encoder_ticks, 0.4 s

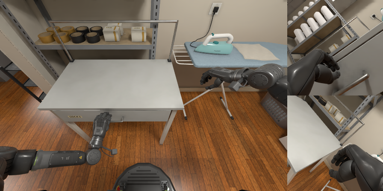R joints 44 74 -42 110 77 -44 3, 493 -318 974, 21 12 -97, 86 46 24, 18, tips 15 31 125, 21 63 126, 4 63 125, -13 63 122, -27 65 109. L joints 35 51 -102 101 -75 -78 131, 417 205 773, 84 -10 -53, -53 7 -85, 4, tips 15 -38 124, 21 -55 125, 4 -59 127, -13 -56 121, -28 -58 109. Torso joints 300. Base. Head 0 49. Camera 86 -1 1386, 63 0 -77, 0 -100 0
2553,2895,1569,3301,2929,1545,2082,18,15,31,125,21,63,126,4,63,125,-13,63,122,-27,65,109,2450,2623,893,3200,1197,1163,3536,4,15,-38,124,21,-55,125,4,-59,127,-13,-56,121,-28,-58,109,300,0,0,2048,2047,2601

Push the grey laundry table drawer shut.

2549,2902,1570,3307,2931,1549,2085,35,15,20,125,21,74,126,4,74,125,-13,73,122,-27,75,109,2448,2629,892,3207,1194,1160,3536,22,15,-27,124,21,-67,125,4,-67,125,-13,-66,121,-28,-69,109,300,0,0,2048,2047,2601
